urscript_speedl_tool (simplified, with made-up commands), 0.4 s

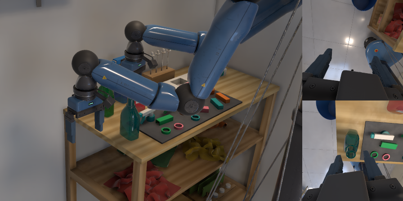R -24 633 1335, 0 100 0, 49 0 87, 50. L -153 644 1042, 0 100 0, 69 0 72, 94. Base. Camera 828, 3 45 89, 100 -7 0

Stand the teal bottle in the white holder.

right: speedl(in_tool([-0.001, -0.008, 0.071, 0.00, -0.01, -0.01]), a=5)
right: rq_move(118)
left: speedl(in_tool([0.000, 0.000, 0.000, 0.00, 0.00, 0.00]), a=5)
left: rq_move(0)
set_base([0.000, 0.000, 0.000])
